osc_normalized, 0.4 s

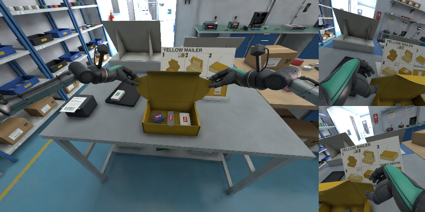R 620 -173 196, 21 74 -64, 97 -24 4, 31, tips 15 24 124, 21 70 126, 4 70 125, -13 71 122, -28 72 110. L 619 173 192, 22 -73 -64, -97 -25 -4, 33, tips 15 -23 125, 21 -71 125, 4 -71 125, -13 -71 121, -27 -73 109. Base. Head 6 35. Camera 146 9 474, 73 8 -67, 10 -99 -1

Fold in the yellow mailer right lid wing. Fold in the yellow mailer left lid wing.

[-0.015, 0.120, -0.024, 0.003, -0.035, 0.016, 0.35, 0.000, 0.000, 0.000, 0.000, 0.000, 0.000, 0.000, 0.000, 0.000, 0.000, 0.000, 0.000, 0.000, 0.000, 0.000, -0.023, -0.109, -0.030, -0.007, -0.038, 0.014, 0.33, 0.000, 0.000, 0.000, 0.000, 0.000, 0.000, 0.000, 0.000, 0.000, 0.000, 0.000, 0.000, 0.000, 0.000, 0.000, 0.000, 0.000, 0.000, 0.000, 0.000]
